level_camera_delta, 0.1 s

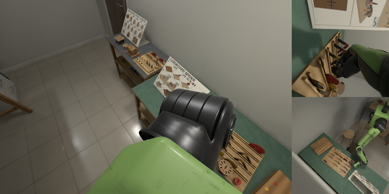R 361 795 250, 55 50 -67, 77 1 64, 2, tips 15 37 124, 23 54 125, 7 52 126, -10 43 56. Base. Head -52 58. Camera 877, 0 85 53, 100 0 0

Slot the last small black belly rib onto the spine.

R500470499498496496498t501511497i499496498m499493496r500500500 E500500
